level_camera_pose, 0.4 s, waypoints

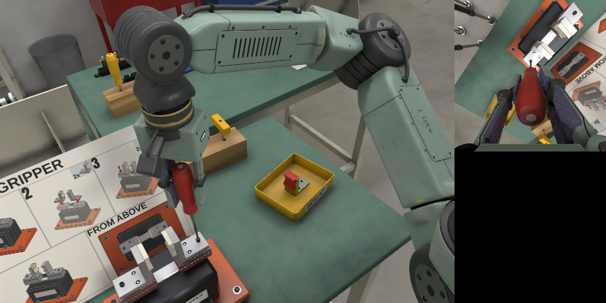R -96 408 362, 0 100 -1, -96 0 27, 27. Base. Camera 697, -5 67 74, 100 8 0
R476602340500600499404500527027 B500500500

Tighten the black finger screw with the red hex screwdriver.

R476600340500600499418500557019
